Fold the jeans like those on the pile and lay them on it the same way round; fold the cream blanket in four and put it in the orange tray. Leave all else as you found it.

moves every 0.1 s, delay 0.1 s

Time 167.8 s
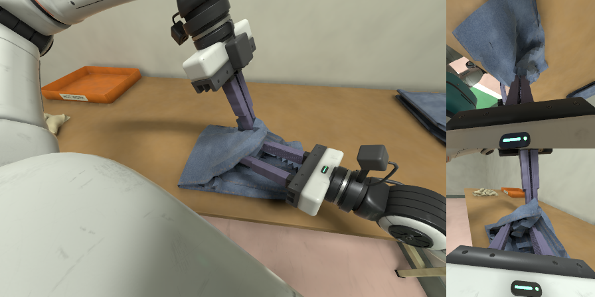C548 R520569309428524565567500574048e621562213 L521555315542591495553480582003e420511325 E535548

hold
R500500500
R500500500500499500490
R500500500500499500490
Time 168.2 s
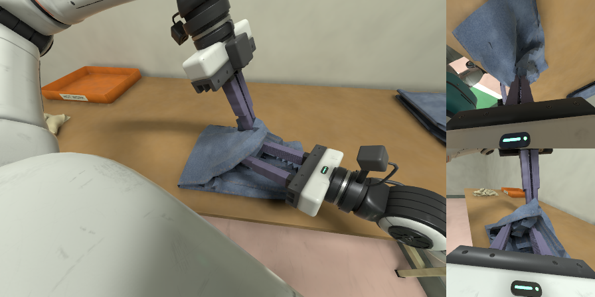C548 R520569309428524565567500574040e621562213 L521555315542591495553480582003e420511325 E535548

R500500500500500500500
hold
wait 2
R499500500500500500490
hold
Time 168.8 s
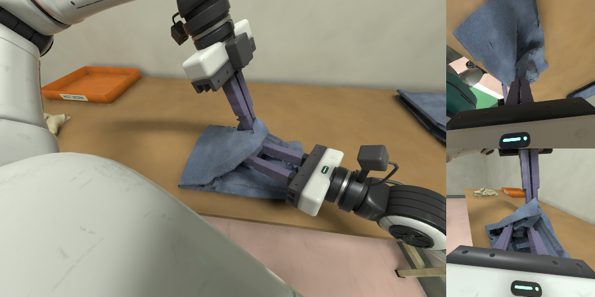C548 R520569309428524565567500574039e622562213 L521555315542591495553480582003e420511325 E535548

hold
hold
hold
hold
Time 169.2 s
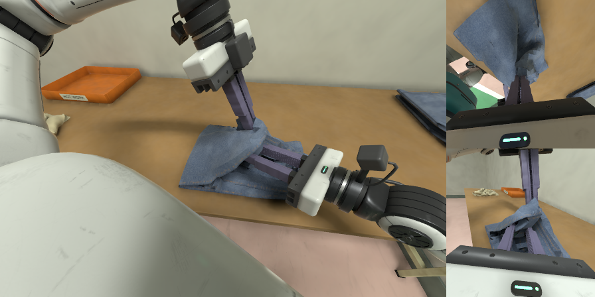C548 R520569309428524565567500574029e621562213 L521555315542591495553480582003e420511325 E535548

R500499500500500500490
hold
hold
hold
R499500500500499500490
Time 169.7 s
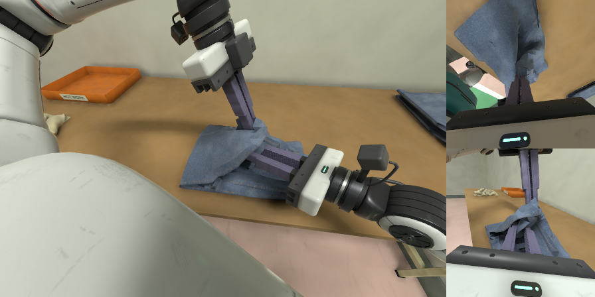C548 R520568309428524565567500574020e621562213 L521555315542591495553480582003e420511325 E535548

hold
hold
hold
R500500500500500500494
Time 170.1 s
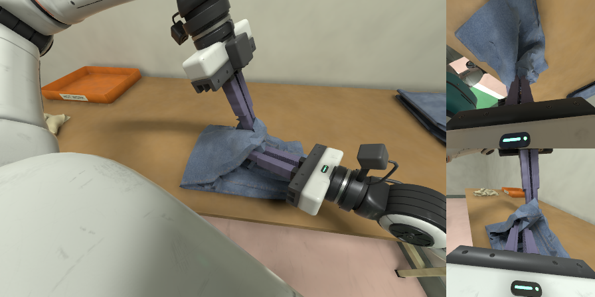C548 R520569309428524565567500574011e622561213 L521555315542591495553480582003e420511325 E535548

R500500500500500500494
hold
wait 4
R502500497
R505499494e504494493
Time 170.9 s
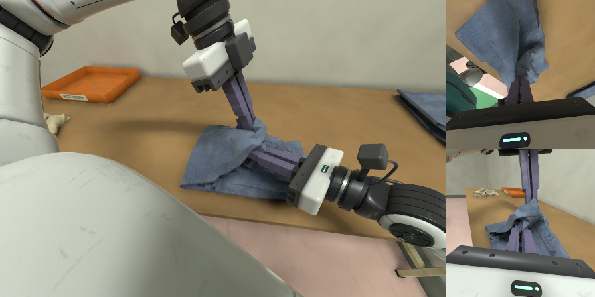C548 R520569309428524565567500574007e622561212 L521555315542591495553480582003e420511325 E535548

R509499492e506491489
R511499491e507489486
R512499490e507490484
R512499490e507491483
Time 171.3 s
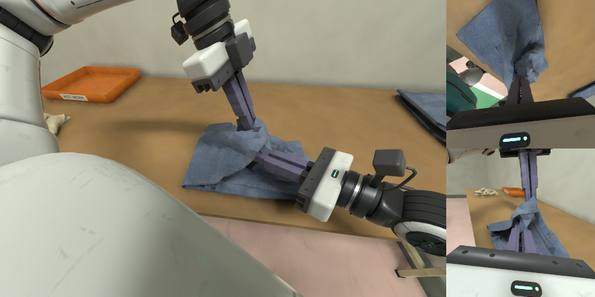C548 R524568306428524565567500574007e625557207 L521555314542590494553480582004e420511325 E535548

R512500490e505493484
R511500490e505493484
R508501492e504495487
R506501494
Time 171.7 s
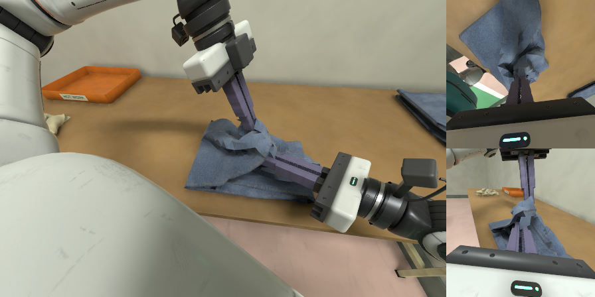C548 R528568302428524565567500574007e626554201 L522555314543590494553480582003e420511325 E535548

R504501496
hold
hold
hold
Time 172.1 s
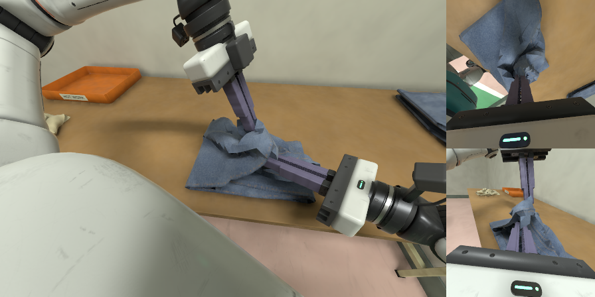C548 R529567301428524565567500574007e627554200 L522556314543590494553480582003e420511325 E535548

hold
R500502499 L498499503501499501523
R498502501
R498502501
hold
L498493502
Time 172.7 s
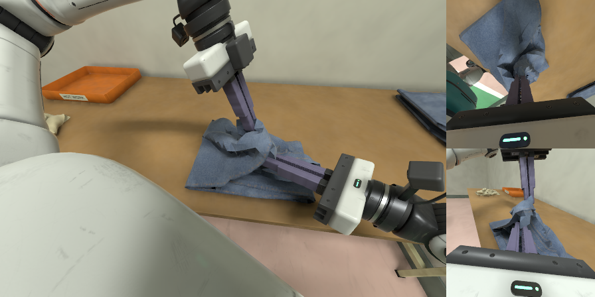C548 R528568302428524565567500574007e626554202 L522556314542590494553481582003e420511325 E535548

L496487502
R501501499 L493482503e496493495
L490480503
R500500499499499499500 L490486501502502501500
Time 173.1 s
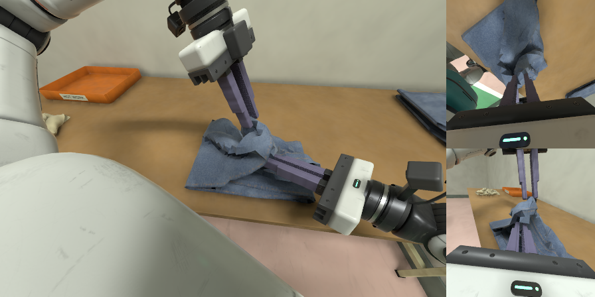C548 R529568302428524565567500574007e626554201 L520550315542590494553480583026e419509323 E535548

R500500500498498497500 L490493500503506501500
R500501501496497494500 L487499500504510501500
R500502501494496492500 L485501500506513502500
R500502501494495492500 L483503499507515502500
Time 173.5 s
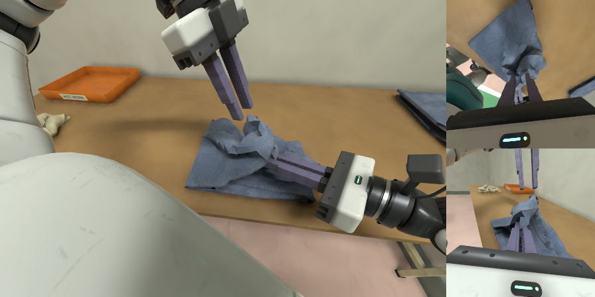C548 R529568302428532561564499577007e627551205 L514547315541591495562477575026e416510322 E535548

R500503501494495492500 L482504498506515502500
R500503500493495491500 L481504497506515502500
R501502500493495491500 L482505497507515502500
R501501500494495491500 L484505497506515502500
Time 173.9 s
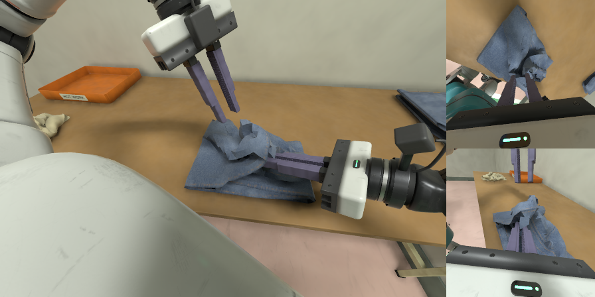C548 R529570302428547552558499581007e626545212 L507548314537593495578472556026e411514321 E535548

R501502500494495492500 L486505497506515503500
R501502500495496493500e496485514 L487506497506515503500
R501502501496497494500 L489507497506516503496
R501502501497497494500 L489507498506516503500
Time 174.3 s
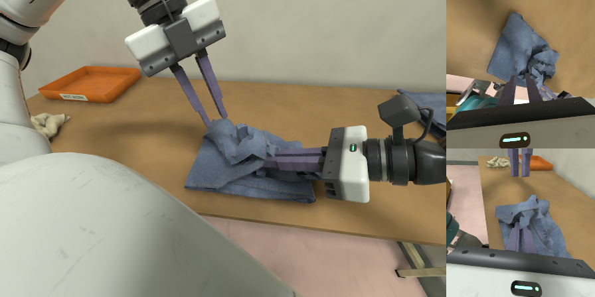C548 R529570302431559543553500585007e624540218 L501551313533594496589470534026e409516320 E535548

R500502501497497495500 L490508498505515503495e498500498
R501502501497498495500 L491510497505515504500
R501503500498498495500 L491511497506515504500
R501503500498498495500 L491512498506515503500
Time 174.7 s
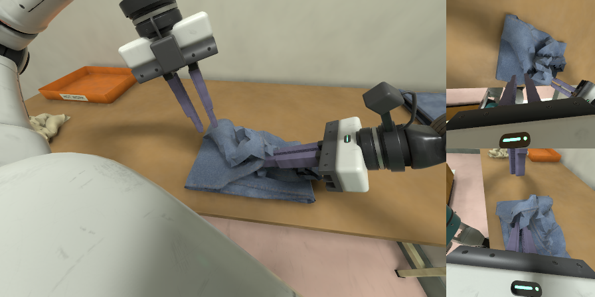C548 R529572303435566537549500587007e622537222 L496555312527596497596473509021e408518319 E535548

R500503501497498495500 L491513498505515503496
R500503501497498495500 L492514498505515503500
R501503500497498495500 L493514498506515503500
R501503500498498495500 L494515498506515503500
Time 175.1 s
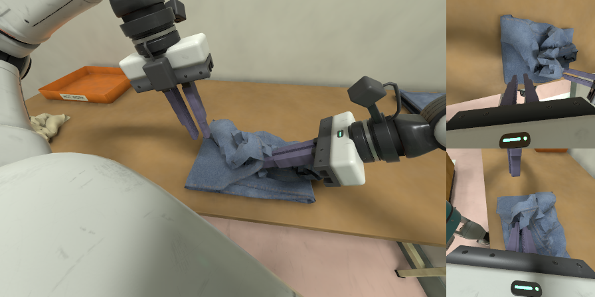C548 R529573303438572533547500589007e620534226 L493561311523597499596477485017e407520319 E535548

R500504500498498495500 L494515498505515503497
R500504500497498496500 L495515498505514503500
R501504500497498496500 L497514498505512503500
R501503500498498497500 L498511498504510502500
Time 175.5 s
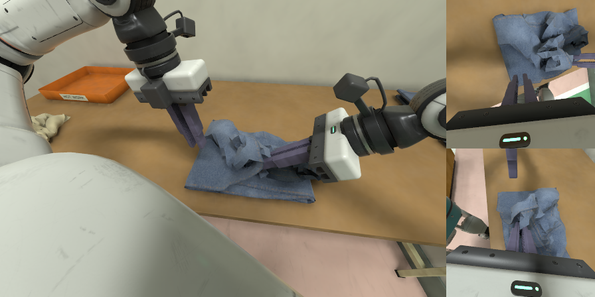C548 R529575303442577528544500590007e618532230 L490568310519598503591484463014e406522319 E535548

R500502500499499498500 L499508499502507501500
L500504499501503501500
hold
hold
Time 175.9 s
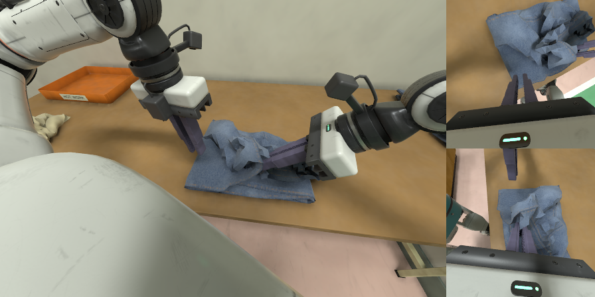C548 R529576303444579526543500590007e618532231 L490571310517598504588487455014e407522320 E535548

hold
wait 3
R500501500 L501508498499499501500
R500504500 L503517495499499502500
R500506500 L506524493498498504500e512496508
